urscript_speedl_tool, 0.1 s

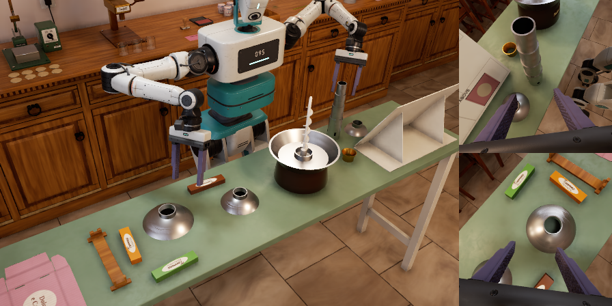R -132 876 1061, -7 94 -32, -88 9 46, 82. L 484 845 1603, -19 86 -46, -93 0 38, 74. Base. Camera 1017, 0 59 81, 100 0 0

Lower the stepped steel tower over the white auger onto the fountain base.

speedl(in_tool([0.072, 0.109, 0.073, -0.09, 0.51, -0.31]), a=5) # right
rq_move(91) # right
speedl(in_tool([0.000, 0.000, 0.000, 0.00, 0.00, 0.00]), a=5) # left
rq_move(107) # left
set_base([0.000, 0.000, 0.00])
